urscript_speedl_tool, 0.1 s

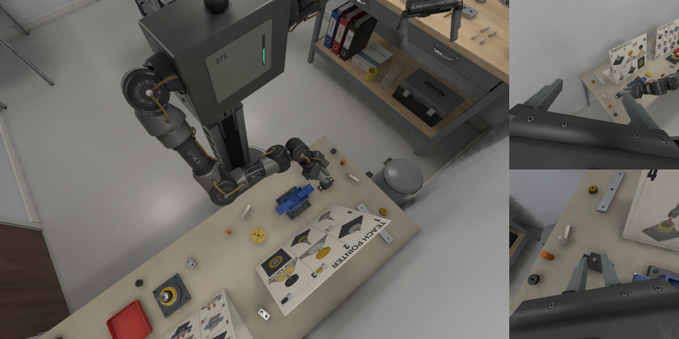R 256 923 352, 64 72 -26, -38 0 -92, 26. L 472 486 599, 3 53 -84, -97 20 10, 110. Base. Camera 1837, -4 92 39, 100 4 0

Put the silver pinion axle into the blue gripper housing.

speedl(in_tool([0.000, 0.000, 0.000, -0.02, -0.03, 0.05]), a=5) # right
rq_move(195) # right
speedl(in_tool([0.000, 0.000, 0.000, 0.00, 0.00, 0.00]), a=5) # left
rq_move(0) # left
set_base([0.000, 0.000, 0.00])
